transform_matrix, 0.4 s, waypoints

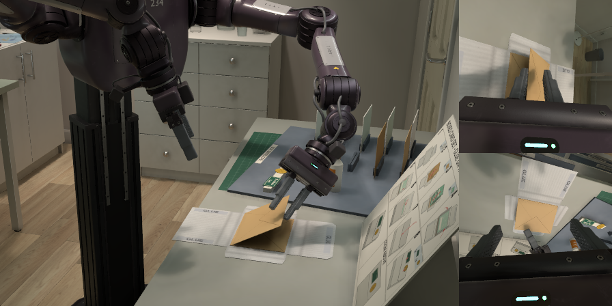R 457 -90 204, 20 34 -92, -86 51 0, 110. L 587 46 71, 1 -73 -68, -62 -54 57, 24. Base. Camera 1375 -699 600, -74 57 -36, 61 79 2
right matrix: -0.474 -0.857 0.201 0.457 -0.789 0.515 0.336 -0.090 -0.391 0.000 -0.920 0.204; gripper: 0.110
left matrix: 0.781 -0.625 0.013 0.587 -0.417 -0.537 -0.733 0.046 0.465 0.567 -0.680 0.071; gripper: 0.024
base: 0.000 0.000 0.000

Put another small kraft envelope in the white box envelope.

right matrix: -0.474 -0.857 0.201 0.457 -0.789 0.515 0.335 -0.090 -0.391 0.000 -0.921 0.204
left matrix: 0.781 -0.625 0.016 0.598 -0.416 -0.539 -0.732 0.056 0.466 0.565 -0.681 0.039
